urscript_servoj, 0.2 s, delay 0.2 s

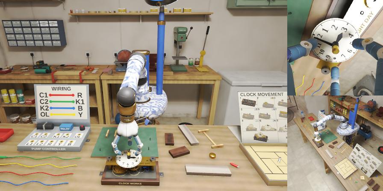R joints -3 52 -9 58 7 70 -4, 666 -18 130, 1 0 -100, 100 -2 1, 69, tips 0 -43 146, 37 21 145, -37 21 145. Torso joints 579. Base. Camera 1315 72 651, -93 -3 -38, -3 100 0
servoj([-0.0437, 0.9089, -0.1507, 1.0171, 0.1269, 1.2133, -0.0694])
rq_move(131)
set_thumb([0.000, -0.043, 0.146])
set_index([0.037, 0.021, 0.145])
set_middle([-0.037, 0.021, 0.145])
set_torso([0.579])
set_base([0.000, 0.000, 0.0000])

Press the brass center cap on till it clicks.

servoj([-0.0763, 0.8193, -0.1536, 0.9891, 0.1152, 1.3306, -0.0322])
rq_move(130)
